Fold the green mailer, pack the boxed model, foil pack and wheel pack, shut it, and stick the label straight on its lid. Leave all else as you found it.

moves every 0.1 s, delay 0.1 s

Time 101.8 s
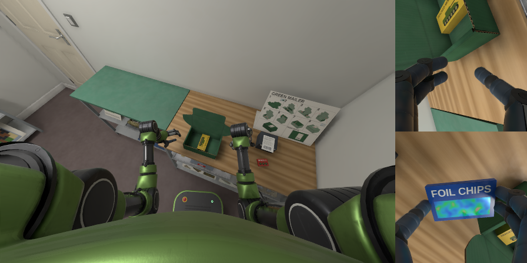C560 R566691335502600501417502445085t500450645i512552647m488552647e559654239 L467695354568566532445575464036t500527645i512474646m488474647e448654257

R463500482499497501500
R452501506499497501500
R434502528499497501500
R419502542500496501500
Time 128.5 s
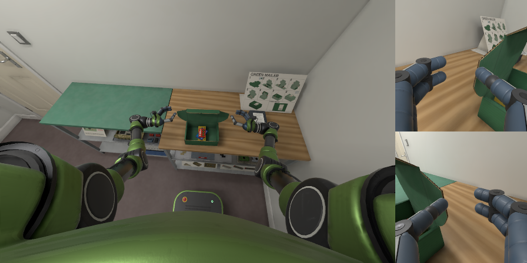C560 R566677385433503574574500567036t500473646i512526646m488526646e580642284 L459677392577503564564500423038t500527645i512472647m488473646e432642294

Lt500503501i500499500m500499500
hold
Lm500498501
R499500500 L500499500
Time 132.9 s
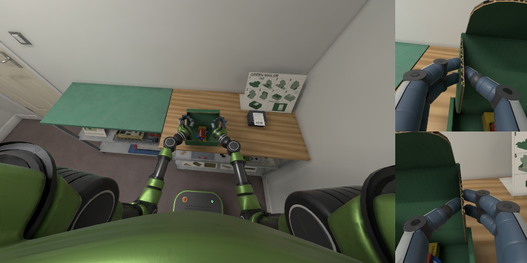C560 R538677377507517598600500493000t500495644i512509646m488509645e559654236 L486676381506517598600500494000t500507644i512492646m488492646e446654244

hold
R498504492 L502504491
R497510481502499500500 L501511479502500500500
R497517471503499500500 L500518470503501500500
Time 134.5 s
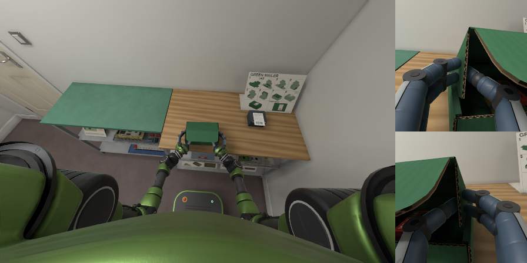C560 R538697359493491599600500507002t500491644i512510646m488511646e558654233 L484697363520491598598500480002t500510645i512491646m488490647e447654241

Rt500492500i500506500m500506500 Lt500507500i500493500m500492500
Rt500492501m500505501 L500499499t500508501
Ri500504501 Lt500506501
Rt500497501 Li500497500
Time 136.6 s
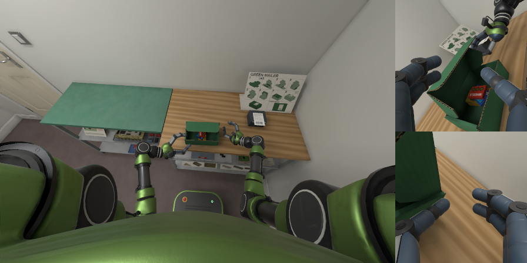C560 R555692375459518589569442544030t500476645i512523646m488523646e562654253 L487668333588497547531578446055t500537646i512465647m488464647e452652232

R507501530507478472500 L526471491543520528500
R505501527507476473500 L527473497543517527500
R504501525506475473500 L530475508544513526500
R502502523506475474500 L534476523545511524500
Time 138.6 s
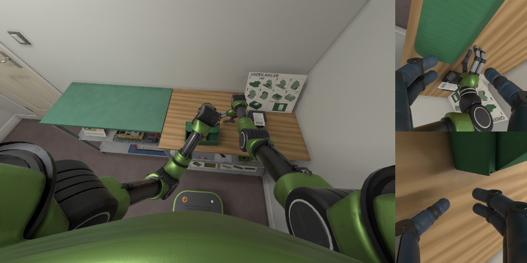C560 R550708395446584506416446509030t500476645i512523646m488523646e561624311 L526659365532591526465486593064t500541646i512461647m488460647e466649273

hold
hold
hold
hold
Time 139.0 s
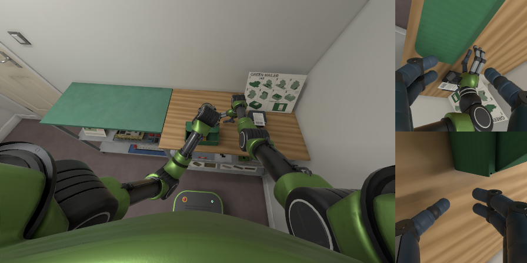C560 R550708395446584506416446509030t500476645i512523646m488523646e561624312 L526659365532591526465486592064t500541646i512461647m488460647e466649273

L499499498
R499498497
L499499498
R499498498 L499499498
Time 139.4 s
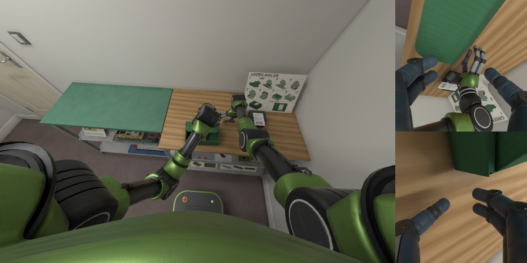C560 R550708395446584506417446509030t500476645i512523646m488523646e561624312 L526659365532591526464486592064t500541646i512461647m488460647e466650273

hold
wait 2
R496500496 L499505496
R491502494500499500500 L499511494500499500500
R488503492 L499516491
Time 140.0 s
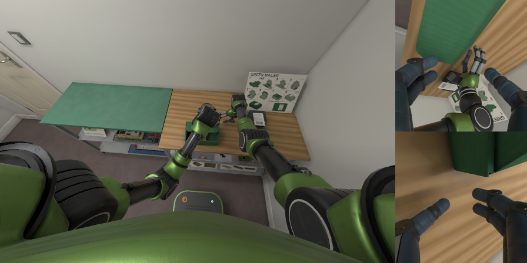C560 R550708395446584506417446509030t500476645i512523646m488523646e561624311 L525659364532591526464486592064t500541646i512461647m488460647e466650273

R487503492 L499516490
R487504492500499500500 L499517490500499500500
R488504492 L499517491
R491502495 L499520492500499500500
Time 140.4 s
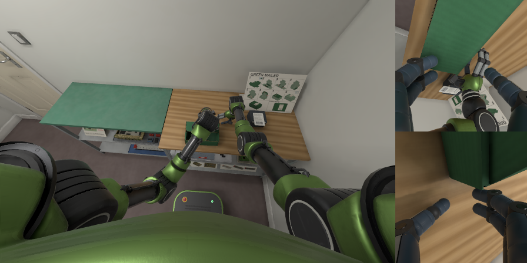C560 R545710393446584505416446508030t500476645i512523646m488523646e559627308 L525666361532591526463486592064t500541646i512461647m488460647e463651269

L499523493
L500525495i500499500
L500526497
L500525501
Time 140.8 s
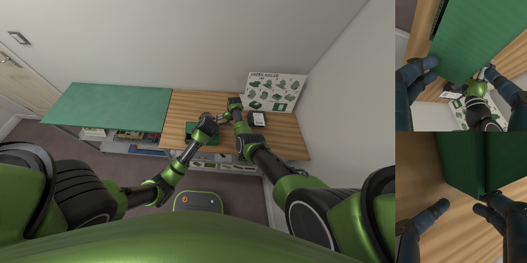C560 R544710392446584505416446508030t500476645i512523646m488523646e558628308 L525672360532591526463487592063t500541646i512461647m488460647e461652266

L500524505i500498500
L499522509i500499500
L500522512i500500499
L500521511
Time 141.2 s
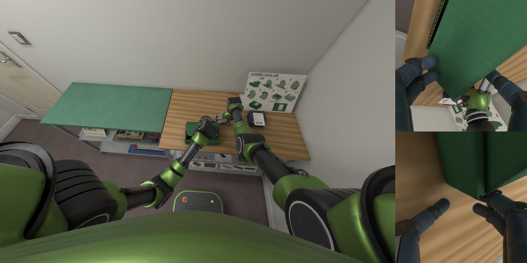C560 R544710392446584505416446508030t500476645i512523646m488523646e558628308 L525682362532591526463487592065t500541646i512459647m488459647e460652266

L500521507
L500520503m500503500
L500520499i500500501
Ri500499500 L499520495503499501500t500499500i500501501m500502500
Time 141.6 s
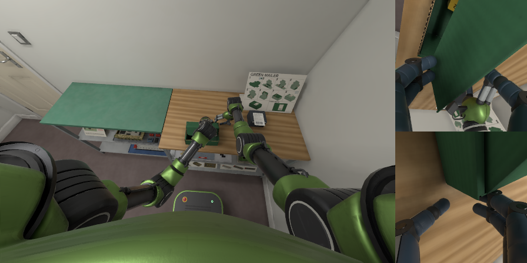C560 R544710392446584505416446508030t500476645i512523646m488523646e558628308 L526688364532591526463487592066t500541646i512460646m488457647e461652267

L499518492504500501500t500495500i500504501m500504500
L499516488t500493500i500505500m500506500
L499513485t500495500i500503500m500505500
L500507487496500499500t500498500i500499500m500502500
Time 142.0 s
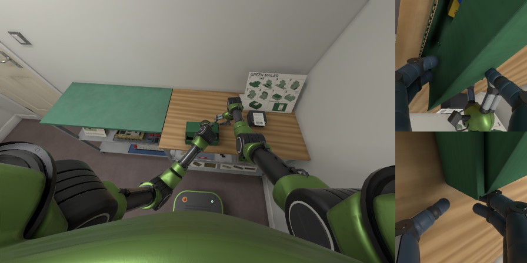C560 R544710392446584505416446508030t500476645i512523647m488523646e558628308 L525693362531590530463483591067t500542646i512462647m488455647e459653264

L500503489491501497500t500499500i500497500m500499500
L499501491488502496500t500500499i500496500m500498500
L499500493486503495500t500499500i500497500
L499502493486503496500t500499500i500497500m500498500
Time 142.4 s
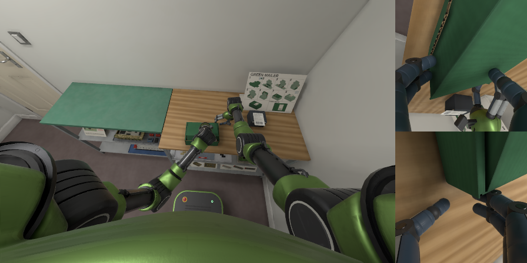C560 R544710392446584505416446508030t500476645i512523647m488523646e558628308 L526695359534591523464489593074t500547645i512459647m488453647e458653263

L499505493486502496500t500502501i500494500m500497500
L499511493487501496500m500499500
L499516494487501495500m500501500
L499514495
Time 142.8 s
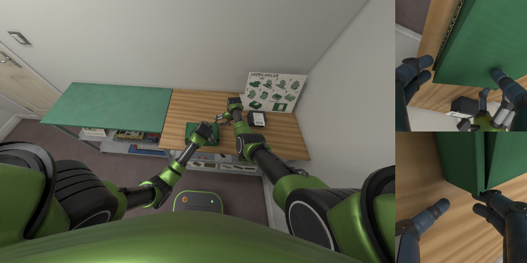C560 R544710392446584505416446508030t500476645i512523647m488523646e558628308 L525697357539592507467506594082t500551646i512453647m488451647e459652266

hold
Lt500497500
hold
Lt500496500
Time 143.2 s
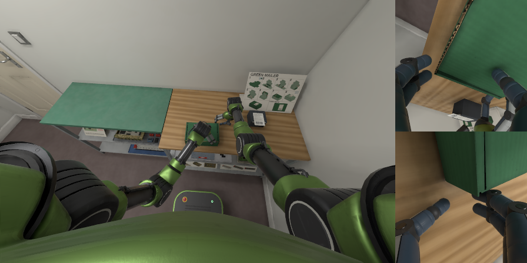C560 R544710392446584505416446508030t500476645i512523647m488523646e558628308 L525698356541591503468511594082t500551645i512453647m488452647e459652267

Lt500495500
R504496500 L499500497t500497501i500501500m500501500
R512490501 L499493498t500492501i500505500m500506500
R519484503501499500500 L499486499t500486500i500510500m500510500
R523481503 L500479501t500478498i500516499m500516499
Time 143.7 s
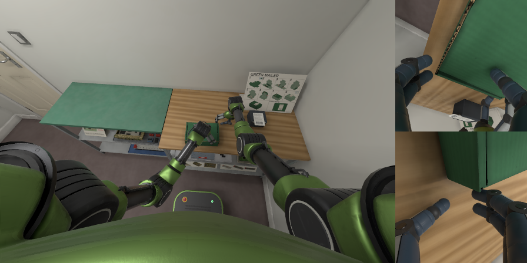C560 R547708393446584505416446507030t500476645i512523647m488523646e560628308 L525697356541591502468513594071t500544646i512457647m488456647e459652267

R530483499503506502500t500502500i500499500m500499500 L496480503496496498500t500479497i500517498m500517498
R540487490508517506500t500506498i500495499m500496499 L489486506491489496500t500505500i500497500m500497500
R550492481513528509500t500502500i500498500m500499500 L481493509487483493500t500509501i500494500m500495500
R557493474517536512500t500506498i500494499m500495499 L477495511485479492500m500493501
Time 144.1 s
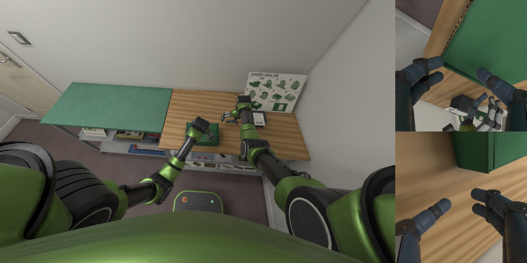C560 R560703391444580520421441516024t500480644i512520646m488521646e565636297 L522692358545589499459522589056t500537645i512463647m488463646e460651269

R561493472518540514500t500498501i500501500m500500501 L475496512484476491500t500500501i500501500m500501500
R562492472519542515500 L474496512483475491500t500498500
R562493473519543515500i500503501 L473497513483475491500t500495500i500505500m500505500
R562493473519543515500 L473497513483475491500t500499500i500501500m500501500
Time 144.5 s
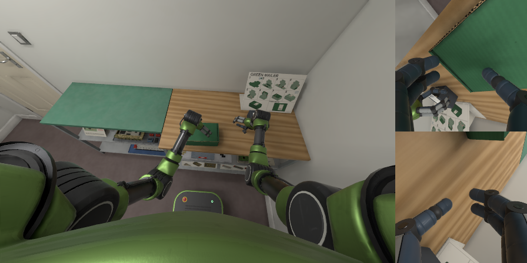C560 R580701383452563561444424534025t500478645i512520646m488521647e569648274 L514691362555583496440543568056t500537645i512464647m488464646e458650275

R562494473520543516500 L474497513483475492500t500492499i500506500m500506500
R561493474520542516500 L474497512483475492500t500495500
R560494474520542517500 L474496512483476493500t500495500
R560493475521542517500 L474496512483476493500t500496500i500505500m500505500
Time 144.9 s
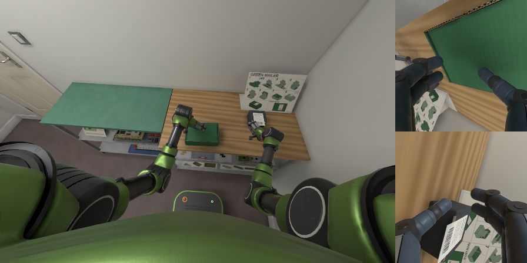C560 R602698375481538590478409534026t500478645i512521647m488521647e566653257 L505690367564577498429560537045t500531645i512469647m488469646e457649280

R554494477519538516500 L474497513483476493500t500495500i500510500m500510500
R536496484513525511500 L474497513484476493500i500510500m500510500
L477497511485479494500t500496500i500505500m500505500
R504499497502504501500 L484497507490486497500t500496500i500504500m500504500
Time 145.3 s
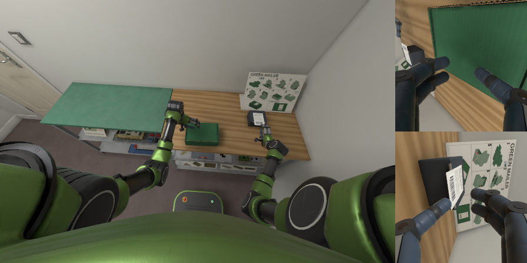C560 R617696370508521597502402521026t500478645i512521647m488521647e563654250 L497689372570571502429570504031t500526645i512478647m488478647e454647286

Lt500496500
Lt500497499i500503499m500503499
Lt500500501i500501500m500501500
Lt500498500i500502500m500502500
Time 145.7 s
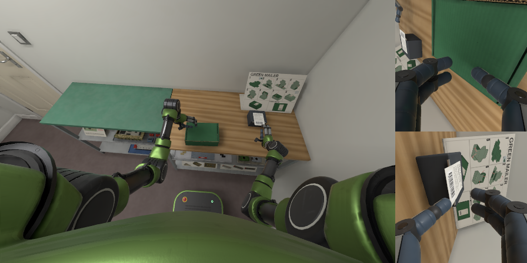C560 R618696370510521597502402521026t500478645i512521647m488521647e563654249 L495688373570571503429571497025t500522645i512480646m488480646e454647287

R500500499t500501500i500499500m500499500 Lt500493498i500506499m500505499
R500509506506500500500 Lt500499500i500499500m500499500
R500521514514499499500i500498500m500498500 Li500498500
R501526521517500499500t500501499i500498499m500498499 Lm500497501
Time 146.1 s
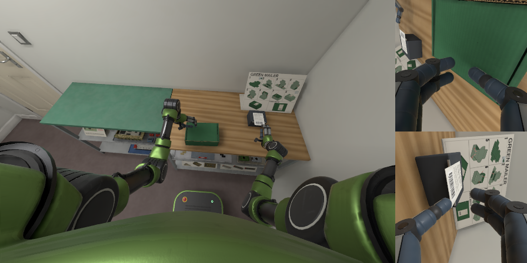C560 R618698371510517598502402517025t500479645i512521647m488520647e563654250 L495688373570571503429571497020t500519645i512482646m488482646e454647287

R503522524515500498500t500500501i500499500m500499500
R503512525510501499500t500504500i500495500m500495500
R502505523
R501501516t500505500
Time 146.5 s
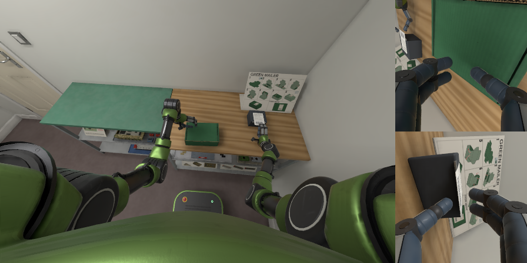C560 R618705380510500600500400500018t500481645i512517647m488516647e569652259 L495688373570571503429570497024t500521645i512480646m488480647e454647287

R500499508t500504499i500497499m500497499
Rt500501500i500499500m500499500
Rt500501500i500498500m500498500
Rt500504500i500496500m500496500
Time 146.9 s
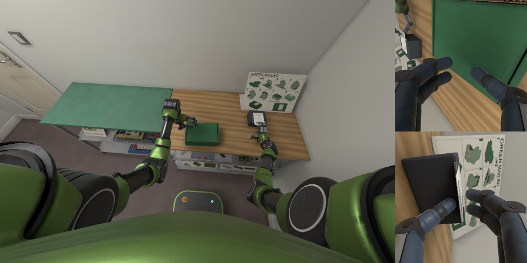C560 R619705383510500600500400500013t500484645i512514646m488514646e570652261 L495688373570571503429570497024t500521645i512480646m488480647e454647287

Rt500504500i500495500m500495500
Rt500504500i500495500m500495500
Rt500504500i500495500m500495500
Rt500504500i500495500m500495500
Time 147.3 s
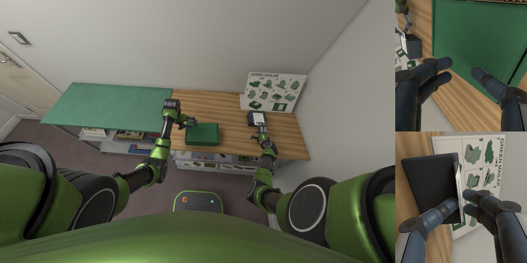C560 R619705383510500600500400500003t500489645i512509647m488509647e570652261 L495688373570571503429570497024t500521645i512480646m488480647e454647287

Rt500504500i500495500m500495500
Rt500504500
Rt500501499i500499499m500499499
Rt500505498i500496498m500496498
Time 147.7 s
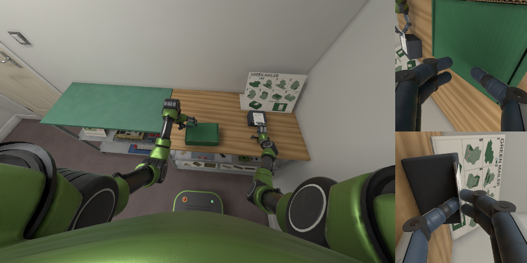C560 R619705383510500600500400500000t500491646i512506647m488506647e570652261 L495688373570571503429570497024t500521645i512480646m488480647e454647287

Rt500508495i500493496m500493496
Rt500510495i500492496m500492496
Rm500492496
hold
Rm500492497
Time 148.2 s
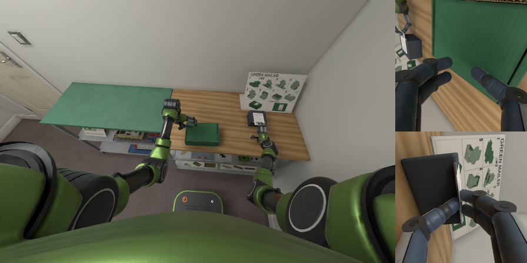C560 R619705383510500600500400500000t500492644i512505646m488505646e570652261 L495688373570571503429570497024t500521645i512480646m488480647e454647287

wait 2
R499497494
R499494489
R498489482
R497482476
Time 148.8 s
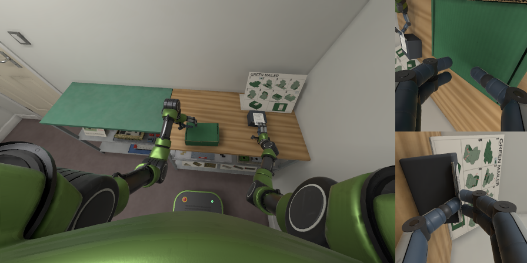C560 R619704381510501600500400501000t500492644i512505646m488505646e569652260 L495688372570571503429570497024t500521645i512480646m488480647e454647286

R498471476501500499500
R498464477
R498456480
R498453483
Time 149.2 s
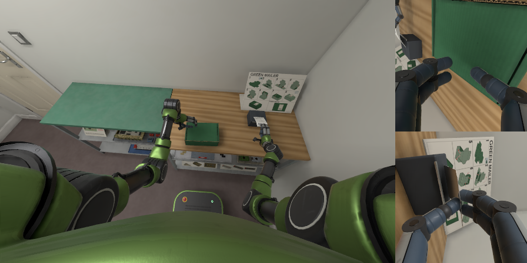C560 R618692373510500600500400500000t500492644i512505646m488505646e563654250 L495688373570571503429570497024t500521645i512480646m488480647e454647287

R498465488
R498481493
hold
hold
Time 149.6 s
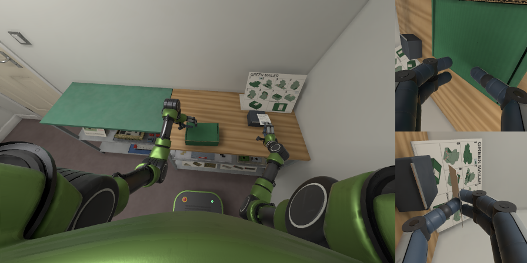C560 R618684370510500600500400500000t500492644i512505646m488505646e560654246 L495688373570571503429571497024t500521645i512480646m488480647e454647287

hold
R477492497497499502500
R455486494493498504500
R437483491490497504500
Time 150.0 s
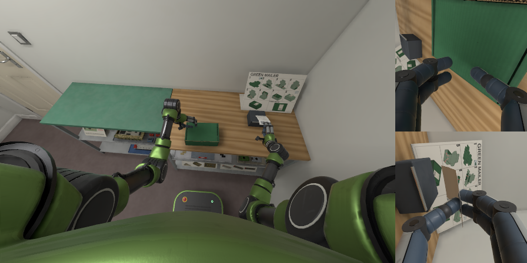C560 R614683369509502600501400502000t500492644i512505646m488505646e559654245 L495688373570571503429570497024t500521645i512480646m488480647e454647287

R432483490490497503500
R431486491491498501500
R432488491492498500500
R432491492493499500500
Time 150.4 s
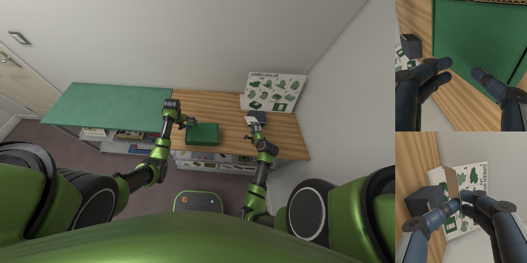C560 R591678367507514599504401514000t500492644i512505646m488505646e555654236 L495688373570571503429571497024t500521645i512480646m488480647e454647287

R432494491494499499500
R430497491496499498500
R427498490498499497500
R422501489500499497500
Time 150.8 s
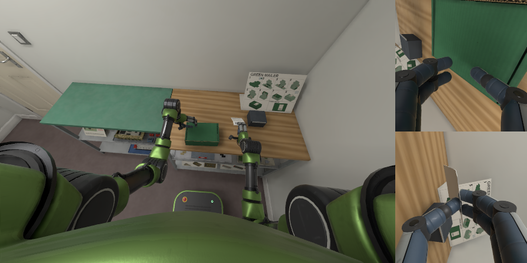C560 R568676364507521598502402521000t500492644i512505646m488505646e556653228 L495688373570571503429570497024t500521645i512480646m488480647e454647287

R417503489502500498500
R414507489504499498500
R415509489506499498500
R423512490507498499500
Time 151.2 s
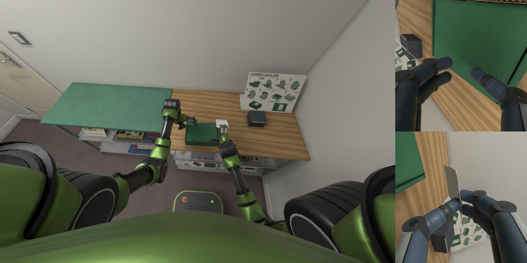C560 R540678361507519598499402519000t500492644i512505646m488505646e562653227 L495688373570571503429570497024t500521645i512480646m488480647e454647287

R435515491508498500500
R454523493510498502500
R471528495510497502500
R486524496507497502500
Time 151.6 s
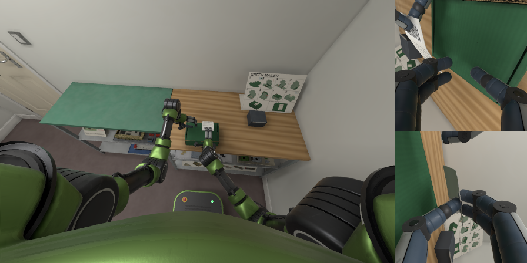C560 R518685359506507600499400507000t500492644i512505646m488505646e564654234 L496688373570571503429571497024t500521645i512480646m488480647e454647287

R494513497504498501500
hold
R500500499
hold
